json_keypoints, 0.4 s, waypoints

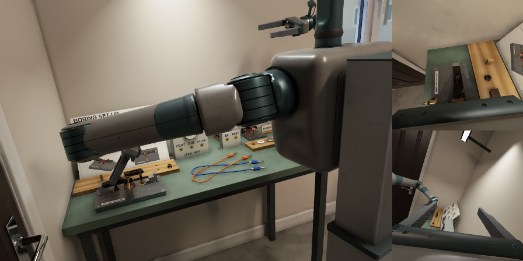R 550 -245 561, 34 94 -7, 91 -30 28, 128. L 575 527 68, 10 57 -81, 99 -17 0, 25. Base. Camera -408 618 546, 85 -41 -32, -46 -88 -10
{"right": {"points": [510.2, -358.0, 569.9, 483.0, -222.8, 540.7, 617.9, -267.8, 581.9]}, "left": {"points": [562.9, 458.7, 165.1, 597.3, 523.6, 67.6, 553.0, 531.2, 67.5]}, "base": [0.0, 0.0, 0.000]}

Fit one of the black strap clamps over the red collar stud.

{"right": {"points": [509.3, -358.0, 570.4, 482.2, -222.8, 541.2, 616.9, -267.9, 582.6]}, "left": {"points": [563.2, 458.6, 170.0, 585.4, 525.4, 72.3, 565.7, 528.8, 72.2]}, "base": [0.1, 0.0, 0.001]}
